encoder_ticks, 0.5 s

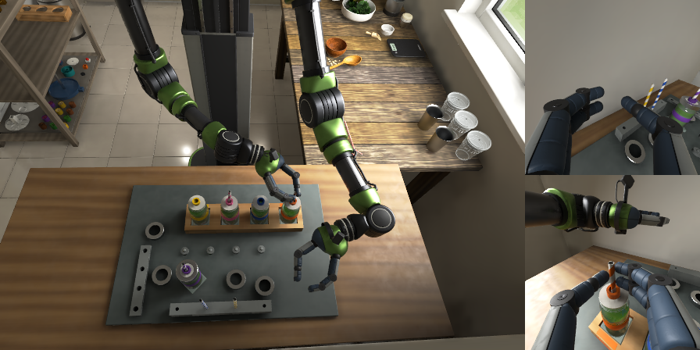R joints -42 2 92 68 -38 28, 507 228 1041, 78 58 -22, 60 -80 1, 7, tips 0 -13 146, 12 11 147, -12 12 147. L joints 20 33 50 82 -97 -1, 753 233 1071, 78 -59 -18, -60 -80 1, 24, tips 0 21 145, 12 -20 147, -12 -20 146. Torso joints 739. Base. Camera 890 77 1808, -50 7 -86, 4 100 6
1572,2066,3099,2819,1613,2364,7,0,-13,146,12,11,147,-12,12,147,2280,2428,2615,2977,945,2038,24,0,21,145,12,-20,147,-12,-20,146,739,0,0,2048

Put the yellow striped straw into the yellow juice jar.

1572,2066,3099,2818,1613,2365,22,0,-20,146,12,19,147,-12,20,147,2280,2428,2615,2977,945,2038,24,0,21,145,12,-20,146,-12,-20,146,739,0,0,2048
